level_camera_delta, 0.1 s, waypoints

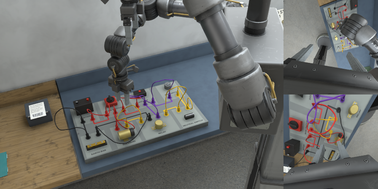R -136 933 1119, 0 100 0, 80 0 -60, 40. L -62 546 1029, 0 100 -1, 16 1 99, 110. Base. Camera 1135, -3 63 78, 100 5 0

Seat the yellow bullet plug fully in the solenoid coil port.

R503433519501499499500 L501500501 B500500500
